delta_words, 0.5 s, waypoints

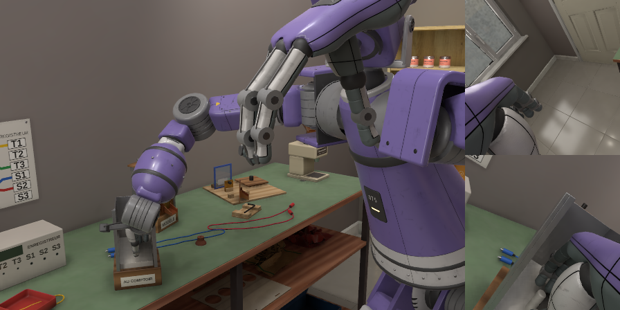R -260 508 1130, -9 94 33, -19 -34 92, 30, tips 15 24 124, 21 70 125, 4 69 125, -12 70 122. L 69 82 400, 0 100 0, 94 0 35, 96, tips 15 12 123, 21 -106 124, 4 -106 125, -13 -107 122. Base. Camera 611, 0 23 97, 100 2 0

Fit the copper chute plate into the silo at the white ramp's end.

R right 11 up 43 near 46 tipaway 0 open 1t500500500i500500500m500501500r500500500 B500500500
